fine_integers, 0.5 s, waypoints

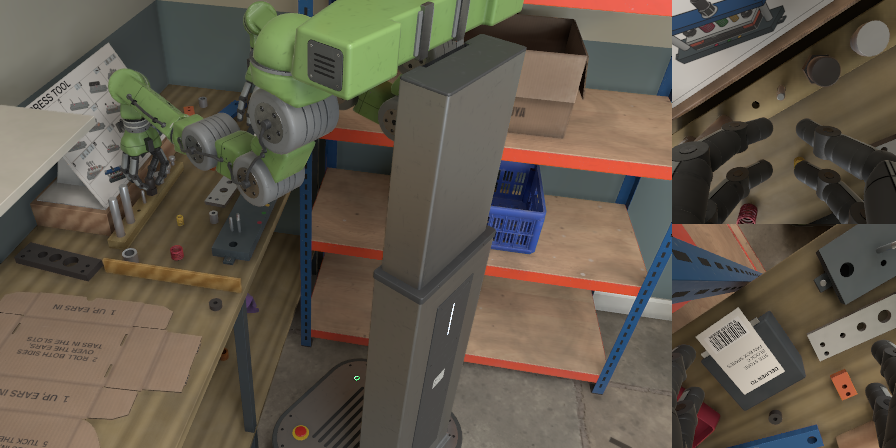R 580 -198 190, 0 0 -100, 0 100 0, 126, tips 18 -74 147, 18 74 147, -18 74 147, -18 -74 147. L 631 167 111, -1 0 -100, -5 -100 0, 16, tips 18 16 146, 18 -16 147, -18 -16 147, -18 16 147. Base. Camera -544 849 985, 50 -61 -62, -76 -65 3
57980,-19800,18957,11,-31402,7,12610,1842,-7384,14667,1842,7367,14673,-1842,7367,14673,-1842,-7366,14673,63056,16697,11143,-31364,755,189,1635,1849,1608,14650,1842,-1627,14659,-1842,-1635,14671,-1842,1629,14670,0,0,0

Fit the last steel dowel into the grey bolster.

57923,-19774,18992,9,-31415,11,12610,1842,-7381,14669,1842,7362,14675,-1842,7362,14675,-1842,-7362,14675,64493,17145,8627,-31316,1523,37,1649,1850,1564,14649,1842,-1636,14654,-1842,-1626,14637,-1842,1621,14636,3,-1,0
